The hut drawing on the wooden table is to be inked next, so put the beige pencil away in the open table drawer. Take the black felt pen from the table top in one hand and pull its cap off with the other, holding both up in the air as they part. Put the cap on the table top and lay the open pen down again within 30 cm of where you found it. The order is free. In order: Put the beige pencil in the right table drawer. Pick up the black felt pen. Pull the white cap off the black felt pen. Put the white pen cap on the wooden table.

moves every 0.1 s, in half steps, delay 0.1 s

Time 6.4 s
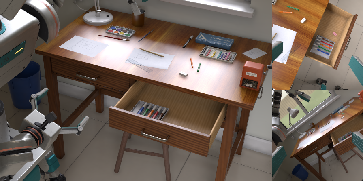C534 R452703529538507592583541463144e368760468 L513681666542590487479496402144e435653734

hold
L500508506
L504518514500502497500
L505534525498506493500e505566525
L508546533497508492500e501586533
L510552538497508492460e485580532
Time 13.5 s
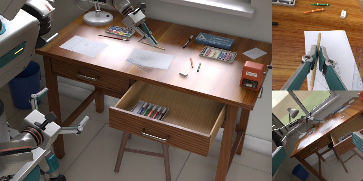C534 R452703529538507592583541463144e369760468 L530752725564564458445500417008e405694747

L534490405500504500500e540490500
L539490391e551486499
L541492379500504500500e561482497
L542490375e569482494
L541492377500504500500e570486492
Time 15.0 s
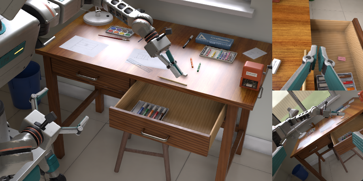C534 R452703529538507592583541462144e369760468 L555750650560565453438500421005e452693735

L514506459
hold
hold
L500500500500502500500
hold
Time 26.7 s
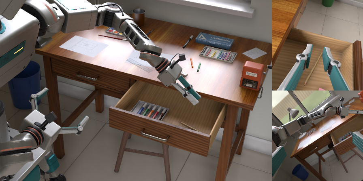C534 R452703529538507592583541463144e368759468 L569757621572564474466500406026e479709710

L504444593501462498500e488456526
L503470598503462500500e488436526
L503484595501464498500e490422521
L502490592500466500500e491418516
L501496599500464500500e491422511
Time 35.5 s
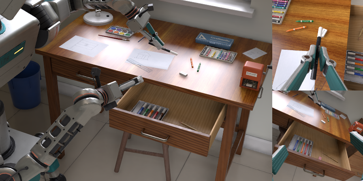C534 R499723587545533583577438483114e412746492 L533734684565575486457521413010e427709744

R541520559481498473460 L458498432504546495500
R541520559481498473460 L458498435502546494500
R541518562481496473469 L461498438499546492500
R540518561480496475500 L463498439495546488500
R539518562480496475500 L465498443491544487500e469532497
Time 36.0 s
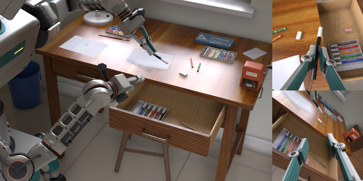C534 R508727599549535580564424494036e417743499 L525733671561573469433526430010e424710744

R536518563481498473500 L466498444486542485500e463538497
R532516564483498474500 L468498448483542486500e466542494
R526516562483498477500 L469498450482540484500
R517512557484498478500e513492546 L473498455483538486500
R509512550486498483500e509498542 L476498461485534487500e483516496
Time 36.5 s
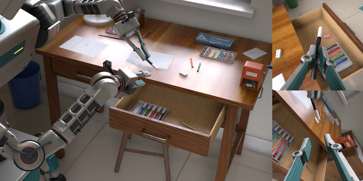C534 R516731612554537576549413508034e423738509 L517733659554563444417529452010e417717743

R504508541491500487500e505500531 L481498470491526492500e492500501
R502504528494500492500e504498522 L484500476495518496500e499488504
R501502514e501498511 L489500485498510499500e502488504
R499502507
hold
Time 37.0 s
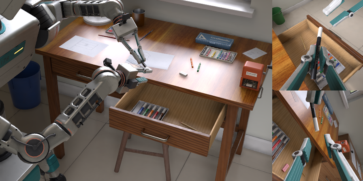C534 R517732620556537574540410515034e425738516 L513732653546556431411531466010e415718743

L500500500499502502500
R500500500
hold
hold
hold
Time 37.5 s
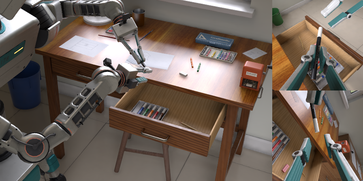C534 R517733621556537574540410515034e424738516 L512732652545555430411531467010e415717743

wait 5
Re510482482
Re517462465
Re524442454
Re524434454
Re523430459
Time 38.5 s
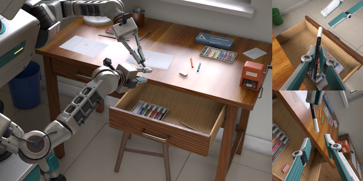C534 R517733621557537574540410515034e427733512 L512732652545555430411531467010e415718743

Re521428463
R502502501e521428473
R505504512e518440492
R512508523e514464515
R514510536501498498500e511486533
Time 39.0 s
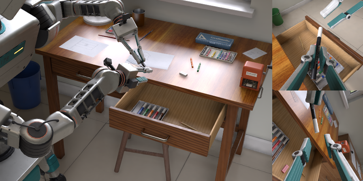C534 R518733622557537574540410514034e431718505 L512732652545555430411531467010e415718743

R517512538
R514510536 L500500500
R512510529498500499500
hold
R503502508
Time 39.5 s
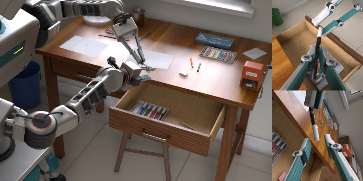C534 R521735630556536574539409515034e434716513 L512732652545556430411531467010e415717743

R502500501
hold
R500500500500500500466
hold
hold
hold
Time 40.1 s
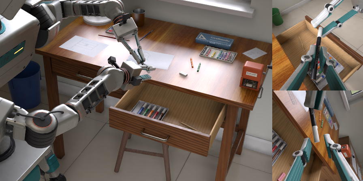C534 R521735630556536574539409515024e434716514 L512732652545555430411531467010e415718743

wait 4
R501500496 L500500503
R502500494 L499500504
R504500490 L498500506
R507500485 L496502510
R510500477 L494500516
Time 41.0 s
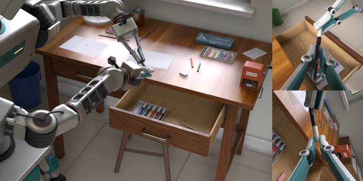C534 R521735630556536574539409515010e434716514 L512732652545555429411531467010e415718743

R510500477 L493500518
R511500472 L492500522
R513500466 L492500525
R513500466 L491500526
R509500474 L493500520
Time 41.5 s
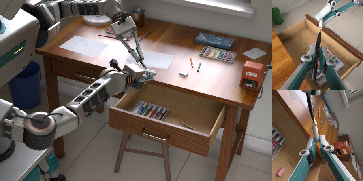C534 R523736624556536574539409515010e433715510 L511733657545555430411531467010e411719743

L495500512
R502500494
hold
hold
L505502512500496500500
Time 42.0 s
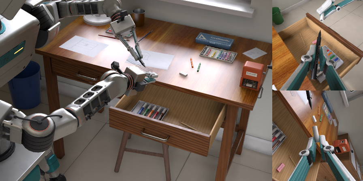C534 R524735621556536574539409515010e433714508 L510732660545555430411531467010e409719743

L513506527499490502500e489508498
L525512553497482503500e480516496
L537516574493474505500e476516495
L545522595492468506500e473514495
L552524611492462506500e474516493
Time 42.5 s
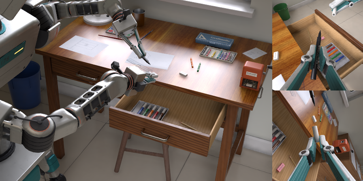C534 R524735621556536574539409515010e433714508 L516735671553554435415527454010e405721743

L554528621491460508500e481512494
L556528622491458508500e488510495
R500502500 L556530622491458508500e495508496
L556530622492458506500e501510496
L554530624492458506500e507504498
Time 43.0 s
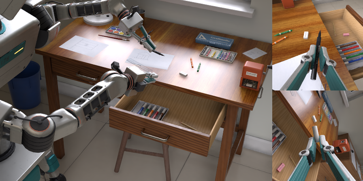C534 R525736621556536574539409515010e433714508 L527741695566554447430519432010e403724742

L554534624492458509500e514504499
L556536622492458509500e520500501
L556536622491458508500e526500501
L554536621491458508500e530496502
L554538618491458508500e534492503
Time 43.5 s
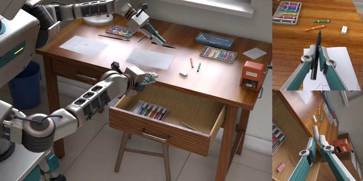C534 R525735621556536574539409515010e433714508 L541749724576555467455508411010e407724742

L551542613493460508500e535474509
L547546602493462508500
L535542578496470505500
L523540557497476503500
L514534533499484502500
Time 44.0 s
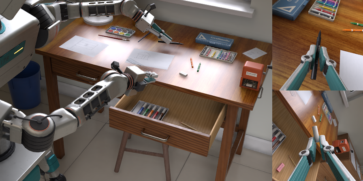C534 R524735621556536574539409515010e433714508 L550758744580558483479501402010e414721742

L508528518499490502500
L505516507
L502508501499498502516
hold
hold
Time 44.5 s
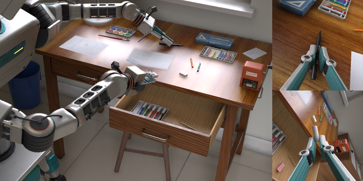C534 R524735621556536574539409515010e433714508 L551762747580558486483500401012e415721742

hold
L500500500
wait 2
L498488499
L497474495501502498500
L491458479501506498500
L483446459504512498500
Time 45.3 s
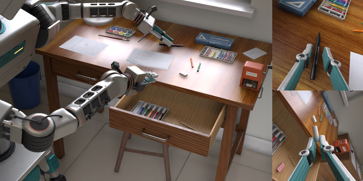C534 R525735621556536574539409515010e433714508 L551760746580558486483500401026e415720743

L473440434505518497500
L464440413507524495500e465492504
L457444400507528495500e462498501
L454450391507532495508e466502500
L452454387505534494500e469502499
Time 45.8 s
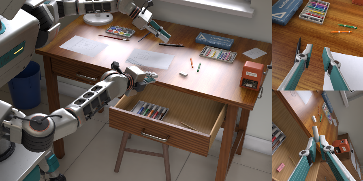C534 R524736621556536574539409515010e433714508 L544748732579557478470505405026e409718744

L451460386507534492500e472500499
L450464383507534492500e477500499
L450464383508534494500e482498500
L449466382507534495500e489500501
L450468383507534495500e493496499
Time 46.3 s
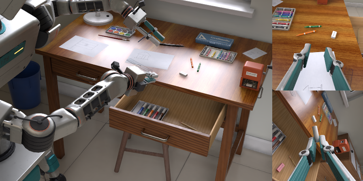C534 R524735621556536574539409515010e433714508 L532738705574555461446513417034e402717744

L452470382507534495500e499496502
L452472382508536494500e506494502
L453472380508536494500e516492503
L456472380507536492500e523488504
L460474378507534495500e537486506
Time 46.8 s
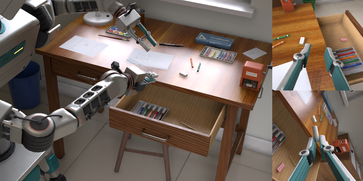C534 R524735621556536574539409515010e433714508 L523732682566555448430521432034e402716744

L464478376507534495500e550480506
L468482375508536494500e563478504
L477486377507536492500e575470502
L489494387505532494500e584466498
L501502401504526495500e583464495
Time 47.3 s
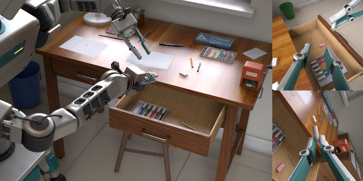C534 R524735621556536574539409515010e433714508 L515727655554555436416528454034e414712745

L509506426503520497500e572470493
L512508450503514497500e553478493
L509506474
hold
hold
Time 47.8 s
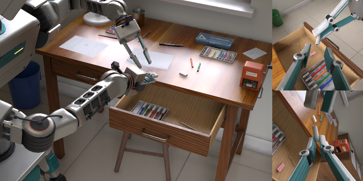C534 R525735621556536574539409515010e433714508 L516728639545556431411531467034e428706744

hold
hold
L506506490
L513510479
L519516469
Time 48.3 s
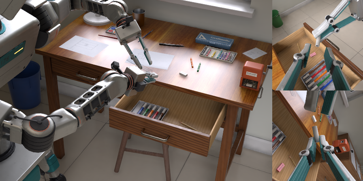C534 R524735621556536574539409515010e433714508 L517729637545556430411531467034e430704744

L522518466
L519516469
L515512473
L509508484
hold
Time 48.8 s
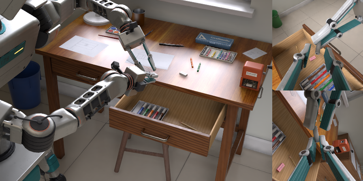C534 R525735621556536574539409515010e433714508 L521732631545556431411531467034e438700742

hold
hold
L500500500500500500466
hold
hold
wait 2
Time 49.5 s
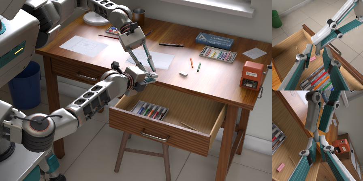C534 R524735621556536574539409515010e433714508 L521732631545556431411531467016e438700742

L500500500
R500500500500500500522
hold
hold
hold
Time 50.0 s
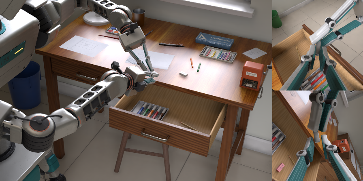C534 R525735621556536574539409515030e433714508 L521733631545556431411531467010e438700742

R498500499
R498498493 L499500502
R499498486 L499500504
R498494472 L498500509
R494492461 L495500512
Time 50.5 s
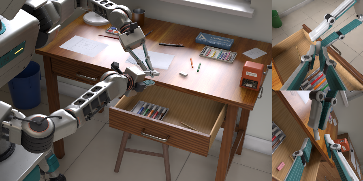C534 R524735619557536574539409515032e433714507 L520733631545556431411531467010e438700742

R492488445 L493500518
R491486434 L490500523
R493484428 L489500528
R492486432 L488500529
R494490452 Le479516503
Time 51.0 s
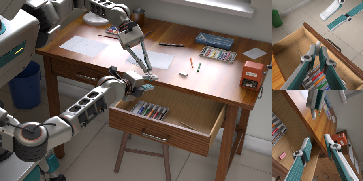C534 R523732606557536574539409515032e430713496 L519733636545556431411531467010e433702743

L496500510
hold
hold
hold
L512504505499498502500
L526508512497496503500
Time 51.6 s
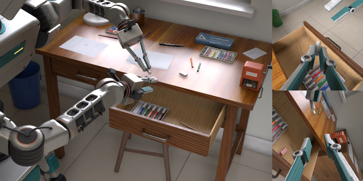C534 R522731602556536574539409515032e428712491 L518733638545556431411531467010e430704744

L550516522496494507500
L570524532495492509500
L592532540494490510500
L607536548494486513500
L614540551493484515500
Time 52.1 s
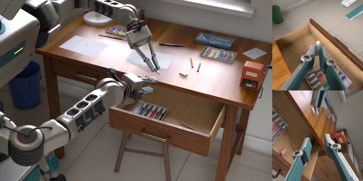C534 R522731602556536574539409515032e428712491 L529736643545556431411525463010e436702742

L616542553493484515500
L617544551494484513500
L617546551494484513500
L616550550493484515500
L613554550491484513500
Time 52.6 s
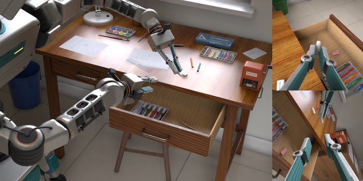C534 R522731602556536574539409515032e428712491 L555745653545558432413512452010e451693736

L601556545492486512500
L588554539495488509500
L563548528496490507500
L541542517498492506500
L521536510
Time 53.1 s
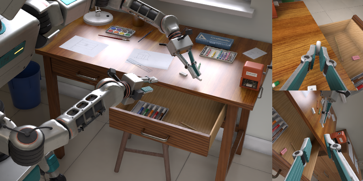C534 R522732602556536574539409515032e428712491 L576757662546558433417501444010e468690724

L512530505
L506520502500498500500
L502510501500498500516
hold
hold
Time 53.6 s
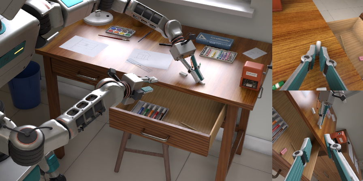C534 R522731602556536574539409515032e428712491 L579763664547559434418500442011e471692721

hold
L500500500
L500492500
L500482500
L497466503
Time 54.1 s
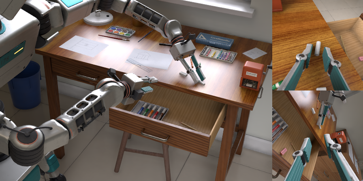C534 R522732602556536574539409515032e428712491 L579762664547559434419500442027e471692721

L495454506
L491440513
L487430518500500500534
L482422524
L479420527
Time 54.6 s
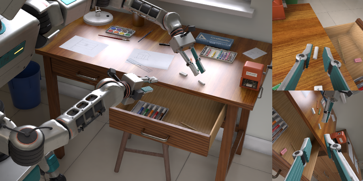C534 R522731602556536574539409515032e428712491 L578752665547559434419500442029e467689725

L479430527
L482442524
L487458518
L491470513
L495482506
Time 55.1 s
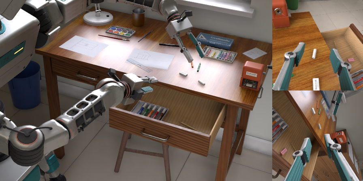C534 R522731602556536574539409515032e428712491 L574737671547558434419500442061e460688730

hold
hold
hold
hold
hold
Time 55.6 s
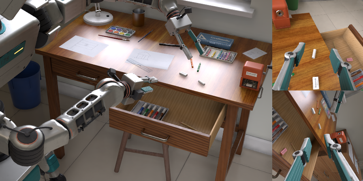C534 R522731602556536574539409515032e428712491 L573735672547558434419500442061e460688731

hold
hold
hold
hold
hold
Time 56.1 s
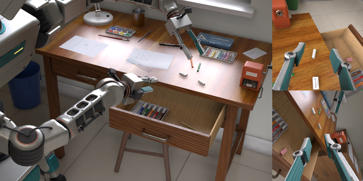C534 R522731602556536574539409515032e428712491 L573735672547558434419500442061e460688731

done
